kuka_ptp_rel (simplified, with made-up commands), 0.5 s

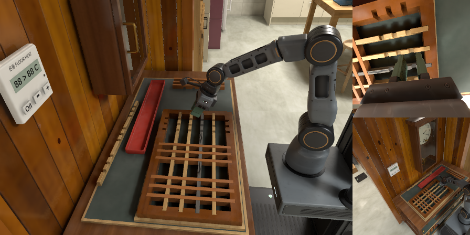R joints 16 5 117 11 35 -24, 494 -100 865, 42 0 -91, 0 -100 0, 24. Torso joints 308. Camera 455 761 1488, 11 -79 -61, -99 -12 -3

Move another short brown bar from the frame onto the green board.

PTP_REL {A1 -18.15, A2 -2.15, A3 3.01, A4 -13.38, A5 -2.08, A6 27.61}
